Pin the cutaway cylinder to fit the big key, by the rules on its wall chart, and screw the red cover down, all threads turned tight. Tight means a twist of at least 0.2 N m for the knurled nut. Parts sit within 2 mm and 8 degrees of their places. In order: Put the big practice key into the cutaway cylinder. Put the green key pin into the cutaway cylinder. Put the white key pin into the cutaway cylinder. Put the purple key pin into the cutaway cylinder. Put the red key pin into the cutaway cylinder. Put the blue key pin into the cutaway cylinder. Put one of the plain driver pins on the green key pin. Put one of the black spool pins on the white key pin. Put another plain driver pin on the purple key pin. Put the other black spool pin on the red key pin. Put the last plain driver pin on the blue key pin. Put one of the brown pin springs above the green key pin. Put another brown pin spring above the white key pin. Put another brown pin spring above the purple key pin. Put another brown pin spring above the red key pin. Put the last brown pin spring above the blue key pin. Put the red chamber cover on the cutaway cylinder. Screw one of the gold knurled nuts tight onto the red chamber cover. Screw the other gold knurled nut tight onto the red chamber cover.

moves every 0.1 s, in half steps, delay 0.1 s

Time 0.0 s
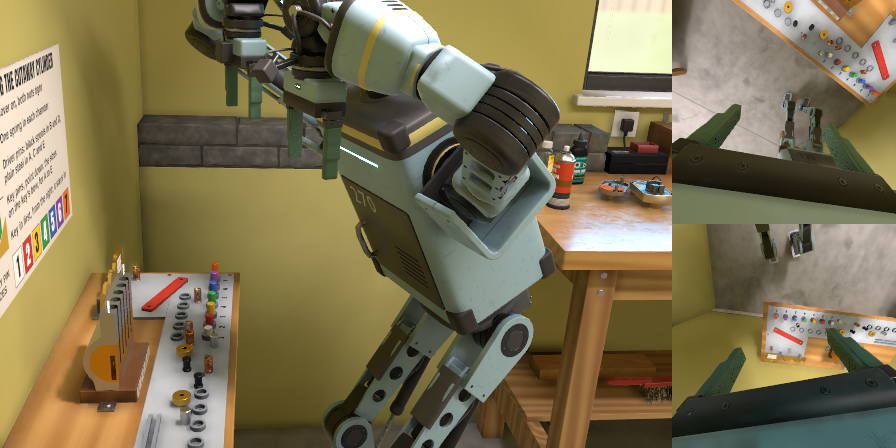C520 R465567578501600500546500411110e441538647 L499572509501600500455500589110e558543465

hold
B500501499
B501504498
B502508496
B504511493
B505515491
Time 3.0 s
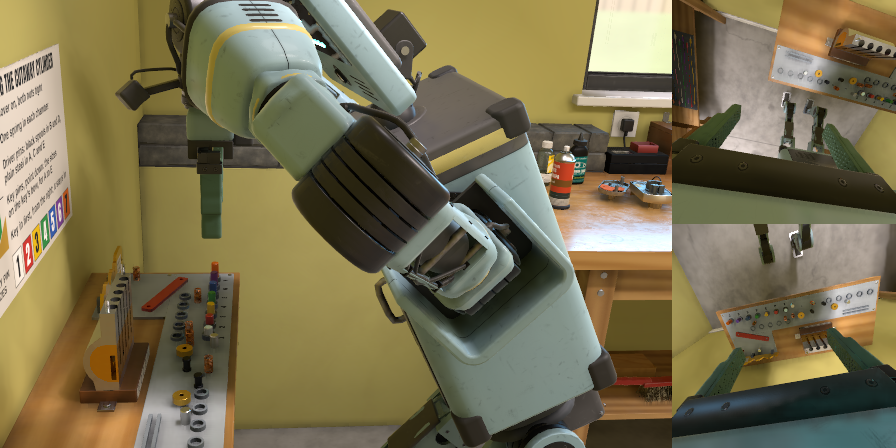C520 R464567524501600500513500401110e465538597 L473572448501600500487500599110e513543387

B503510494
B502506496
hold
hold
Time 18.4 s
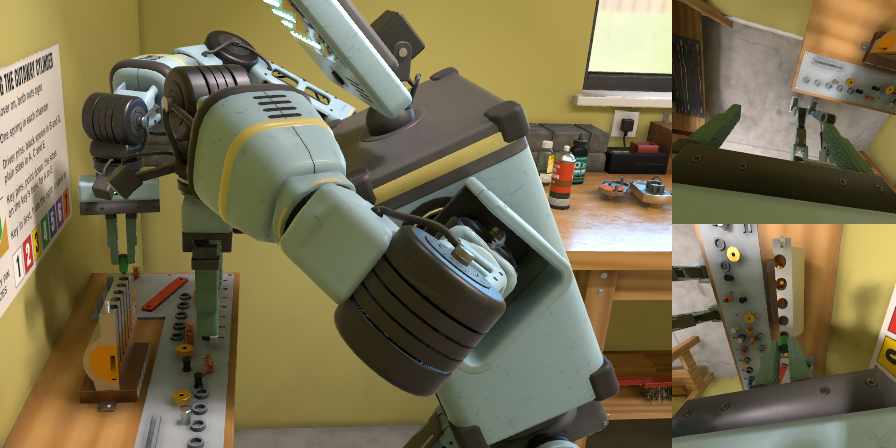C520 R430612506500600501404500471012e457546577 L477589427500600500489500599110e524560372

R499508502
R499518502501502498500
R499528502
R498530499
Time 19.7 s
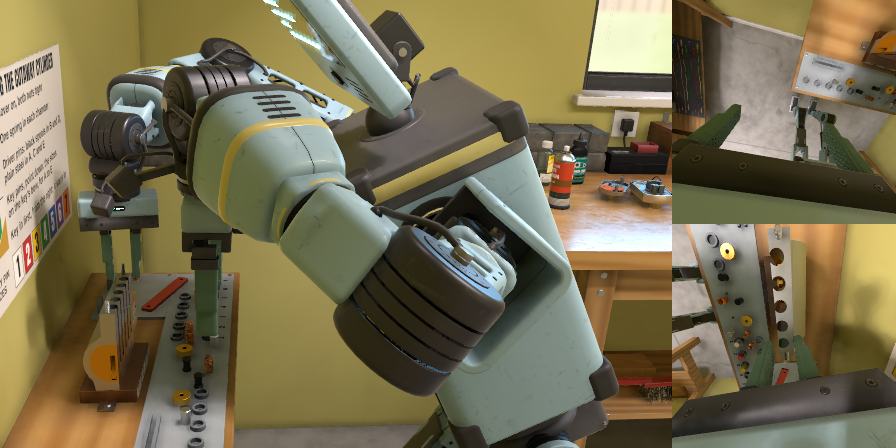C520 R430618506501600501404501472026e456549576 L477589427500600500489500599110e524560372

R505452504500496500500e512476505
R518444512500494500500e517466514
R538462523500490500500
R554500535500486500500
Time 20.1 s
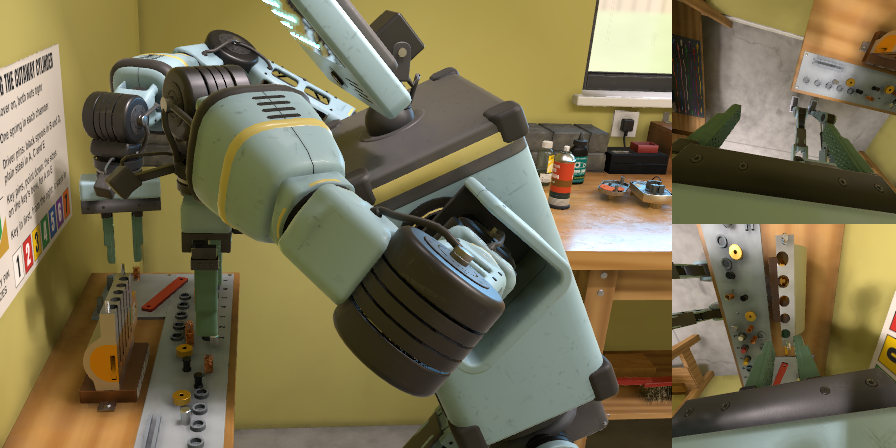C520 R432609508501600501405501468026e459543580 L477589427500600500489500599110e524559372

R561542543500480500500
R562570544500478500500
R562582541498476499500
R557588537500476497500e493530530
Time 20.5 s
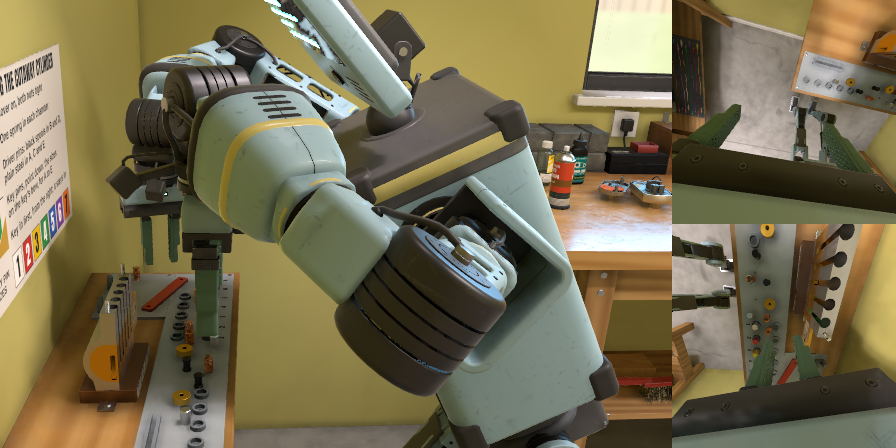C520 R445619516500600501411500455026e459547591 L477589427500600500489500599110e524560372

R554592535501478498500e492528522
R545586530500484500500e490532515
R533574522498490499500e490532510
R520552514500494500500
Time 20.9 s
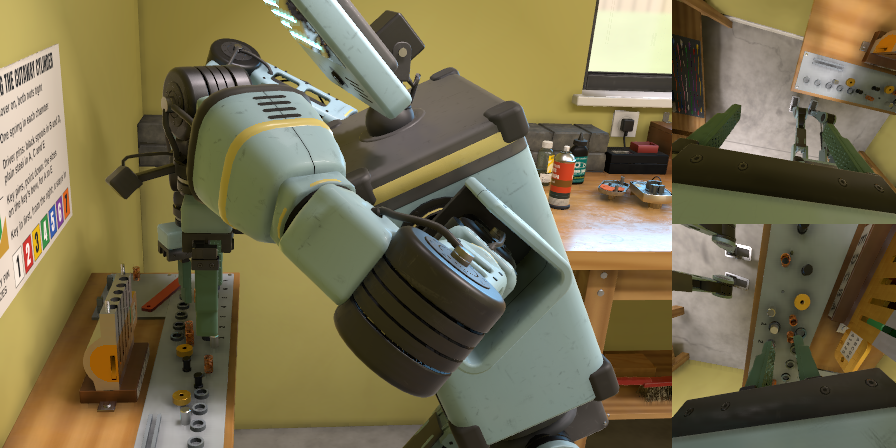C520 R457638523501600500418501442026e457554595 L477589427500600500489500599110e524560372

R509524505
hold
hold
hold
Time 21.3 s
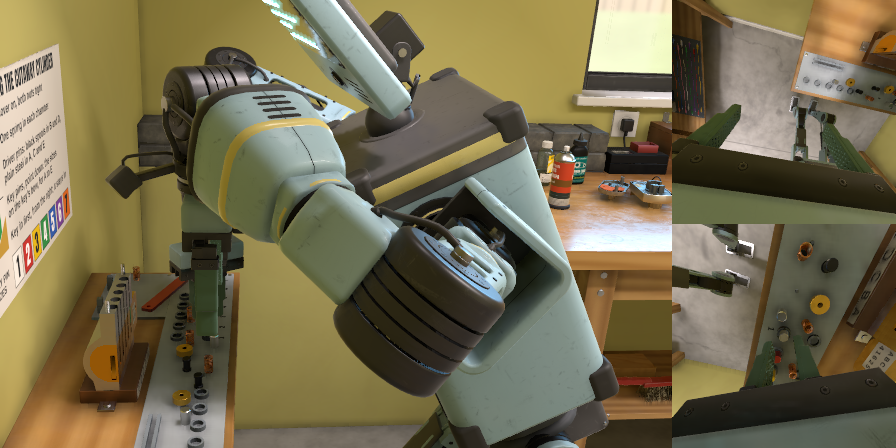C520 R458643525501600500419501441026e456555594 L477589427500600500489500599110e524560372

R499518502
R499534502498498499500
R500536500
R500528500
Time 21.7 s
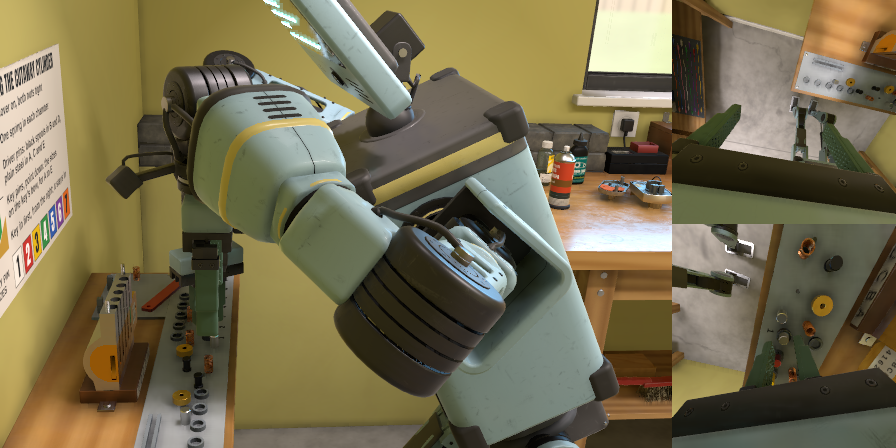C520 R458647525501600500420501440026e455558594 L477589427500600500489500599110e524560372

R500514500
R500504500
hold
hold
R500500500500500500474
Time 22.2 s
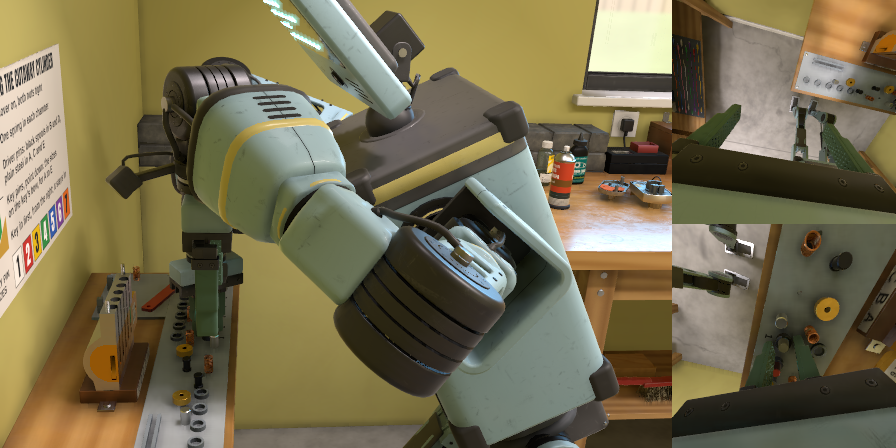C520 R458650525501600500420501440026e454559593 L477589427500600500489500599110e524560372

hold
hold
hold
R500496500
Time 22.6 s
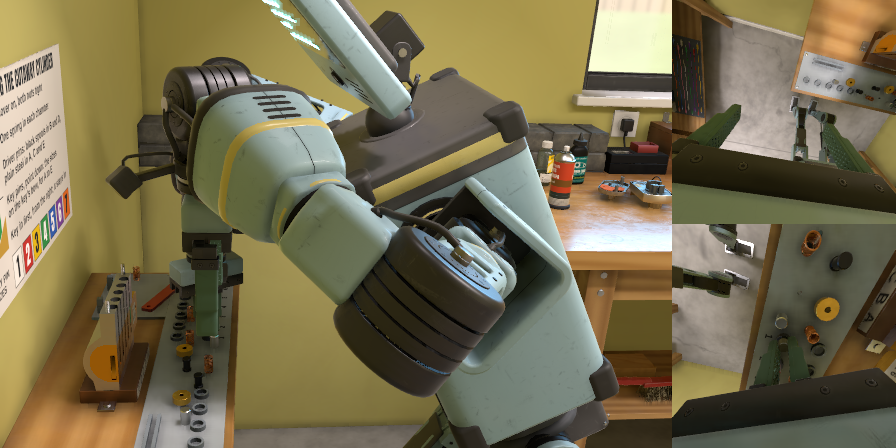C520 R458650525501600500420501440012e454559593 L477589427500600500489500599110e524560372

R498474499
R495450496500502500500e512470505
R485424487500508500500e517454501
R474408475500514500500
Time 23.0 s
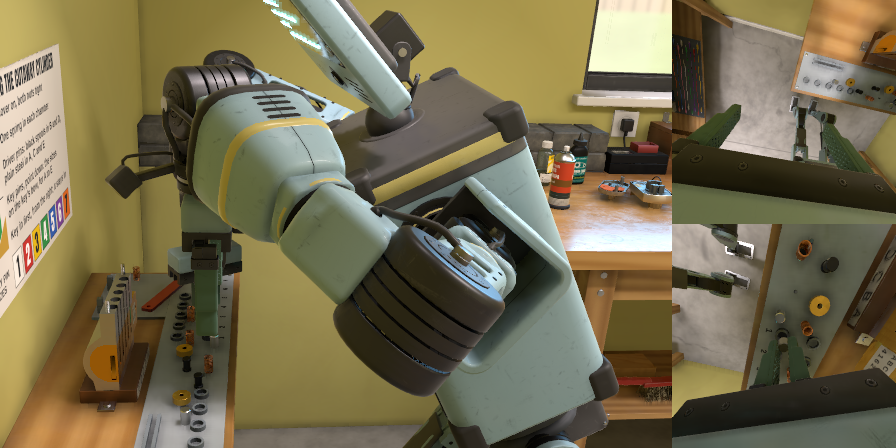C520 R457640523501600500418501442012e457554594 L477589427500600500489500599110e524559372

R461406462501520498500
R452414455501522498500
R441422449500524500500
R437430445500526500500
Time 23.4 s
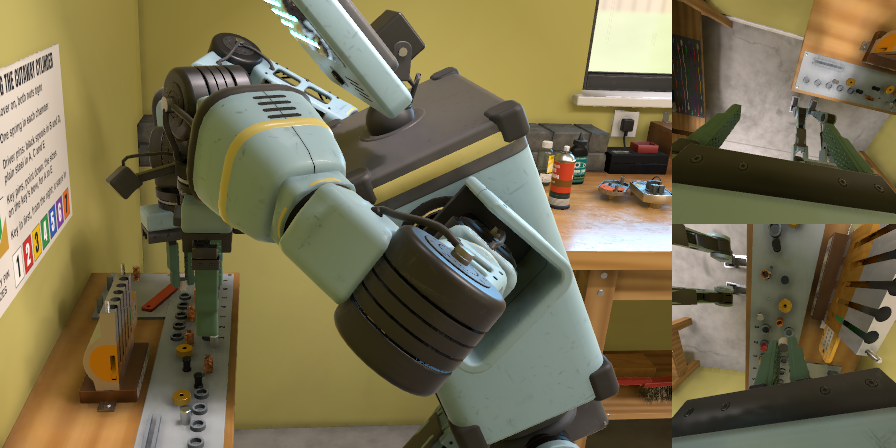C520 R446621514502600500410502456012e458547588 L477589427500600500489501599110e524559372

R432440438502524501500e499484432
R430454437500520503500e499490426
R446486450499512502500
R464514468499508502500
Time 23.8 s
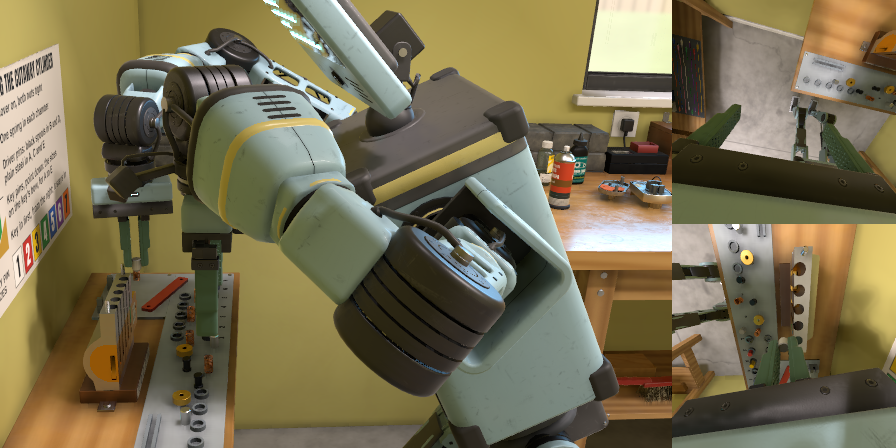C520 R433612502502600500405502470012e457546574 L477589427500600500489500599110e524560372

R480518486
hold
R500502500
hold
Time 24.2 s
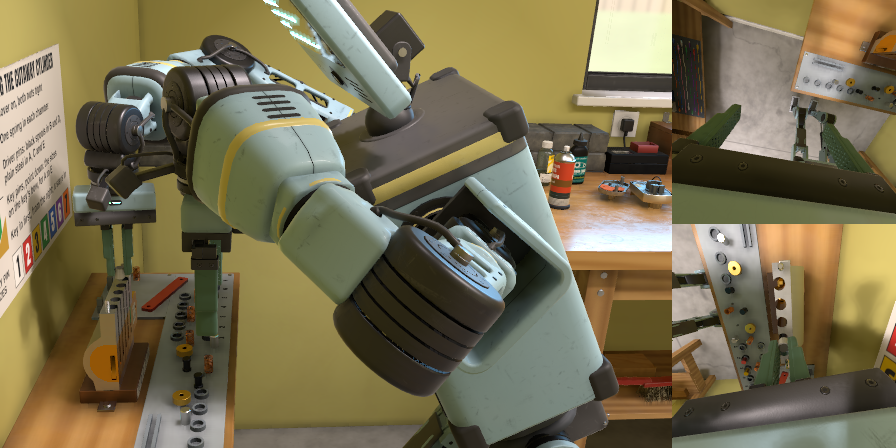C520 R430614500501600500404501472012e456547571 L477589427500600500489500599110e524560372

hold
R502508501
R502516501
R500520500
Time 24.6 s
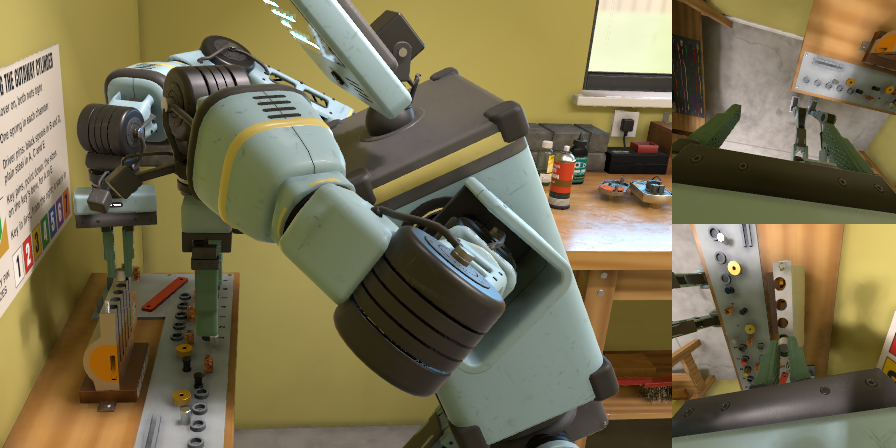C520 R430616500501600500404501472012e456548572 L477589427500600500489500599110e524560372

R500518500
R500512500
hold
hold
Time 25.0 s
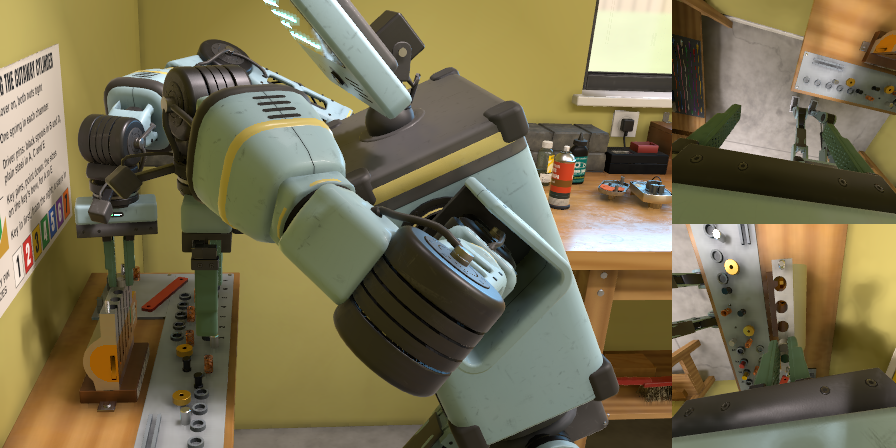C520 R430619500501600500404501472012e456549571 L477589427500600500489500599110e524560372

hold
R500500500498498499514
hold
R500500500500500500500
hold
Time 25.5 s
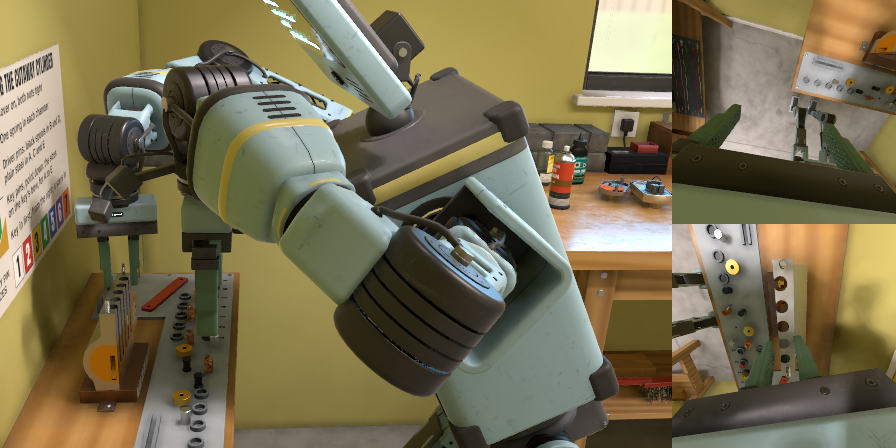C520 R430619500502600499404501471026e455550572 L477589427500600500489500599110e524560372

R500484500
R500456500
R504448517
R516464544
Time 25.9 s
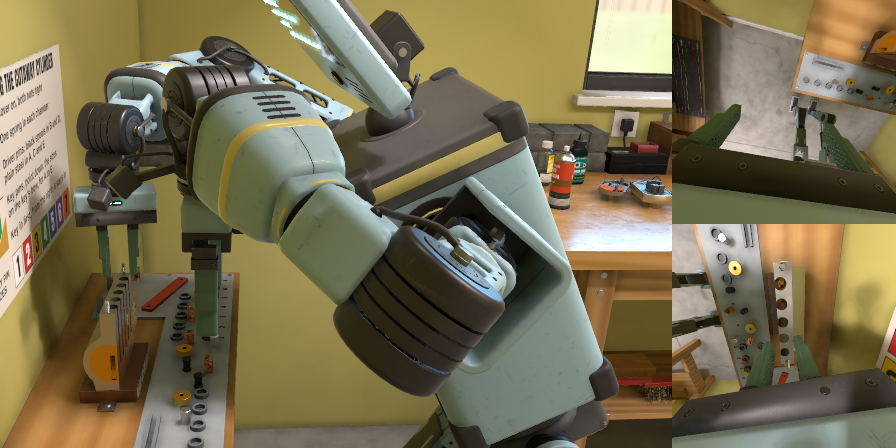C520 R431611501501600500404501471026e457546573 L477589427500600500489500599110e524560372

R522490570e515478570
R525510589e515490585
R527524595e516502594
R529532597e520508592
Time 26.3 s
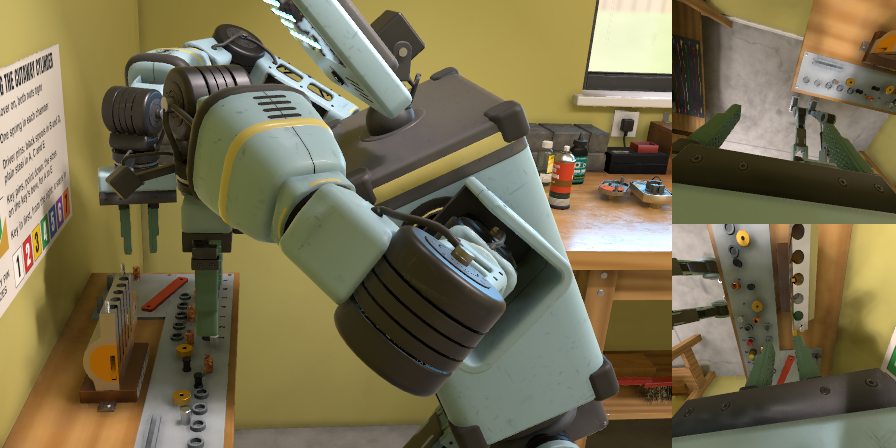C520 R436612519501600500404501471026e460544591 L477589427500600500489500599110e524560372

R529534594
R530538592
R528538591
R528540591503500500500
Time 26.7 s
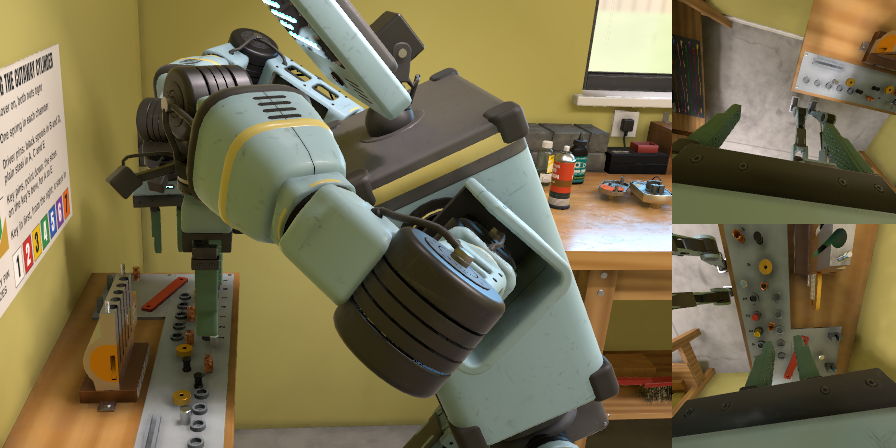C520 R442620539501600499404501471026e466548611 L477589427500600500489500599110e524560372

R528542591
R527544590e539548582
R528546591e546556582
R527548590e554554579
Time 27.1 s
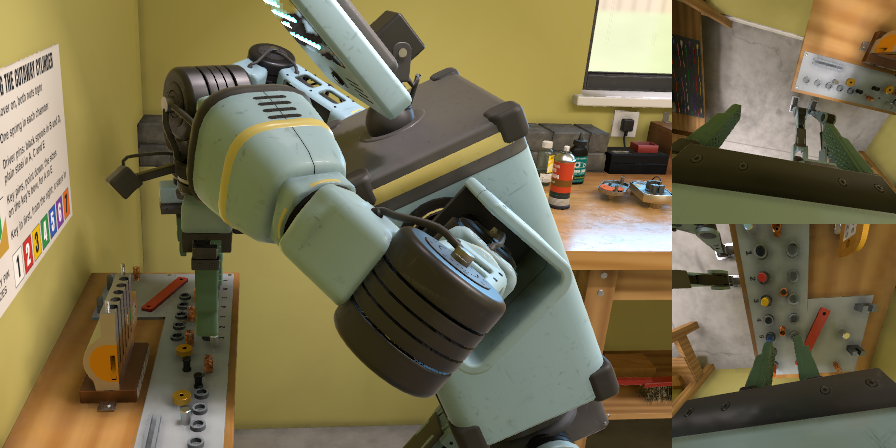C520 R448630559501600500404501471026e475558629 L477589427500600500489500599110e524560372

R525548580e554544566
R520544561e543538546
R512532539e527532527
R504516517e511516512
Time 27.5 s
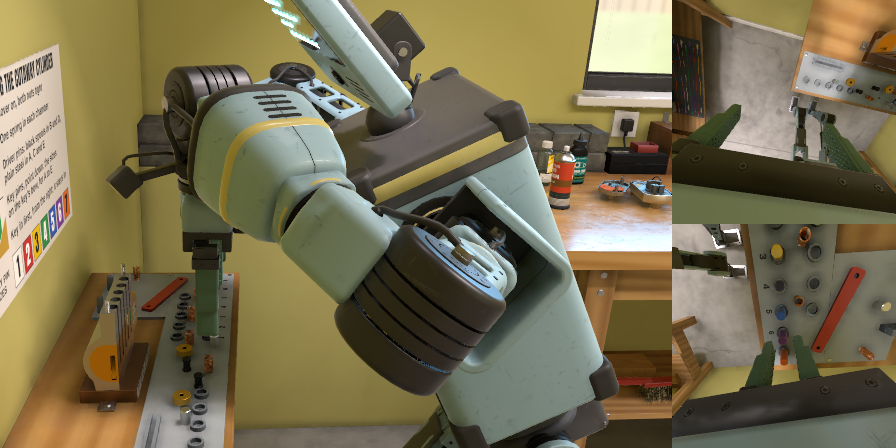C520 R453639573501600500404501471026e485567641 L477589427500600500489500599110e524560372

Re500504500
hold
hold
R499516502
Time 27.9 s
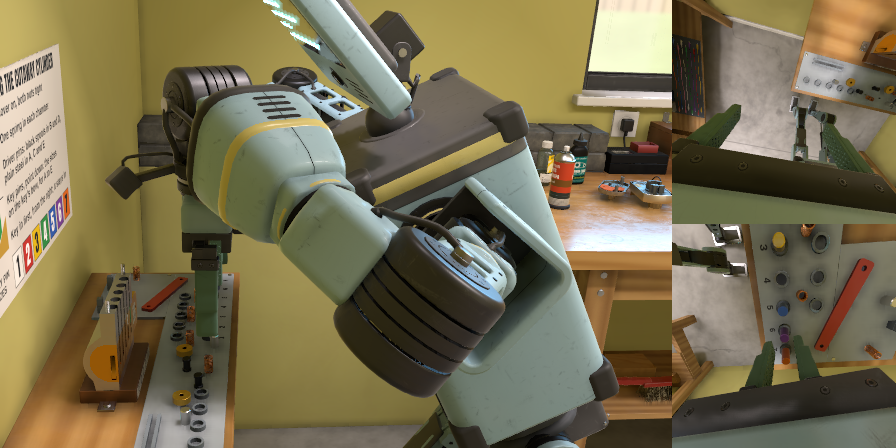C520 R453639573501600501404501471026e485568641 L477589427500600500489500599110e524560372

R499534502500502500500
R500536500
R498526499
R500514500
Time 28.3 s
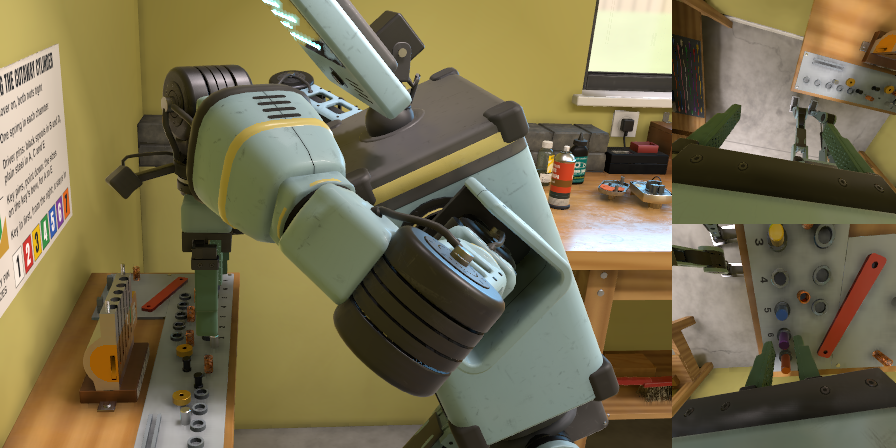C520 R453646573501600501404501472026e483570640 L477589427500600500489500599110e524560372

hold
R500500500
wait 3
R500500500500500500474
hold
